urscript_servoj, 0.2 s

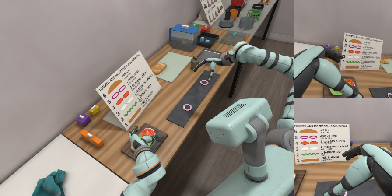R joints 146 96 -93 106 130 -63 80, 574 -202 302, 5 66 -75, 100 -8 0, 81, tips 13 -9 104, 20 88 105, 5 89 105. L joints 26 101 50 136 116 -82 145, 449 207 310, 40 -77 -49, -87 -49 6, 81, tips 13 10 103, 18 -89 104, 3 -89 105. Torso joints 75. Base. Camera 73 400 887, 63 -35 -69, -56 -82 -9
servoj([2.5482, 1.6722, -1.6257, 1.8568, 2.2737, -1.1012, 1.3955]) # right
rq_move(0) # right
set_thumb([0.013, -0.009, 0.104]) # right
set_index([0.020, 0.088, 0.105]) # right
set_middle([0.005, 0.089, 0.105]) # right
servoj([0.4558, 1.7643, 0.8803, 2.3811, 2.0165, -1.4235, 2.5254]) # left
rq_move(0) # left
set_thumb([0.013, 0.010, 0.103]) # left
set_index([0.018, -0.089, 0.104]) # left
set_middle([0.003, -0.089, 0.105]) # left
set_torso([0.075])
set_base([0.000, 0.000, 0.0000])

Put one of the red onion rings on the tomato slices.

servoj([2.4901, 1.6596, -1.6331, 1.8809, 2.2123, -1.0573, 1.3314]) # right
rq_move(27) # right
set_thumb([0.013, -0.001, 0.104]) # right
set_index([0.020, 0.083, 0.106]) # right
set_middle([0.005, 0.084, 0.105]) # right
